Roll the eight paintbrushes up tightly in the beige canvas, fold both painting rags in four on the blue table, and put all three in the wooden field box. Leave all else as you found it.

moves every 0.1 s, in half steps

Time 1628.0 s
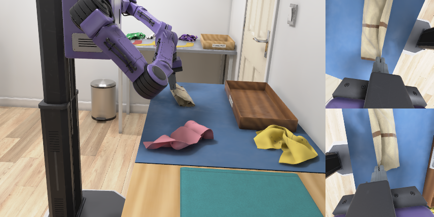C519 R514601611518596520597480510003e491569519 L510601657515596478401514490002e451522732

hold
R500498500 L500498500
hold
R499496498 L500496500
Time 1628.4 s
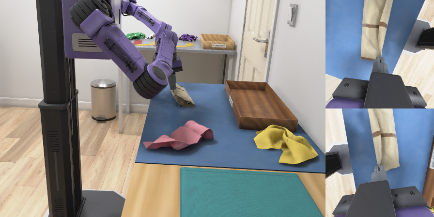C519 R514601611518596520597480510003e491569519 L510601657515596478401513490002e451522732

R497496500
R497496500 L497496500
R497496500
R497494500 L497496500
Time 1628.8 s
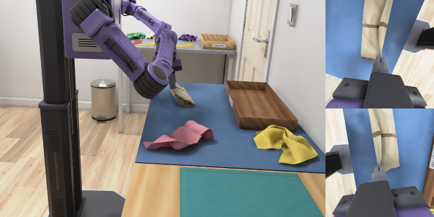C519 R514600611518596520597480510003e492569519 L509600657515596478401514490002e451522732

R496494498 L497496500
R496494498 L497496500
R494496500 L497496500
R496494501 L497496500
